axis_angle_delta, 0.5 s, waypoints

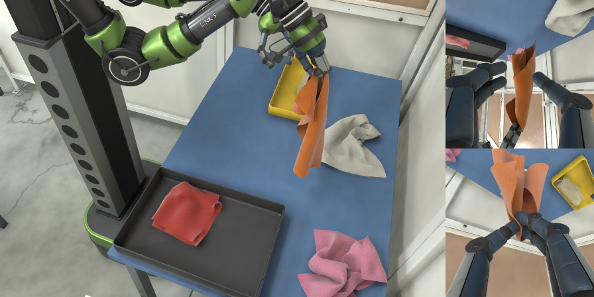R 636 -26 405, 32 34 -89, -75 66 -2, 0, tips 0 -6 146, 12 2 147, -12 4 148. L 509 172 268, 43 -62 -65, 85 52 7, 34, tips 0 26 146, 12 -25 146, -12 -25 146. Base. Camera 682 -713 892, -24 61 -75, 93 37 0

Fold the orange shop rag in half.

right position: -2.2 0.6 2.6; rotation: -0.18 -0.06 0.98 22.1; thumb: 0.0 2.3 -1.4; index: 0.0 -1.8 -1.0; middle: 0.0 -2.0 -1.1
left position: -1.3 1.6 -0.2; rotation: -0.79 -0.21 0.58 9.3; gripper: 3.5; thumb: 0.0 0.1 0.0; index: 0.0 -0.1 0.0; middle: 0.0 0.0 0.0
base: 0.1 0.0 0.0
